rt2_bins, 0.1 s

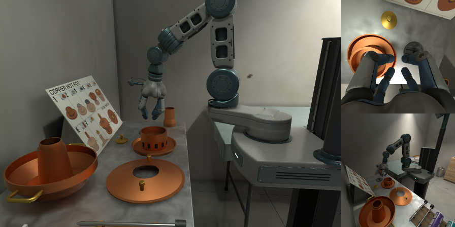R 500 -189 943, 17 -13 -98, -53 -85 2, 32, tips 0 -26 158, 25 0 157, 0 25 157, -26 0 158. Base. Camera 328 739 1223, 8 -96 -28, -100 -9 0

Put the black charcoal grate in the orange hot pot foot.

0 133 112 124 133 136 129 204 128 128 128 128 128 128 128 128 128 128 128 128 128 128 128
